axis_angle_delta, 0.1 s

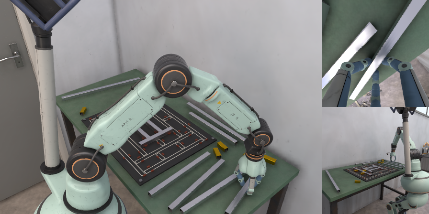R 423 -295 12, 1 0 -100, 23 -97 0, 28, tips 0 -19 148, 20 13 147, -20 13 147. Base. Camera -239 -674 844, 49 67 -56, 79 -61 -3

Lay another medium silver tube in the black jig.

position: 0.0 0.0 0.6; gripper: 1.3; thumb: 0.0 1.0 -0.4; index: -0.2 -0.7 -0.2; middle: 0.2 -0.7 -0.2
base: 0.0 0.0 0.0
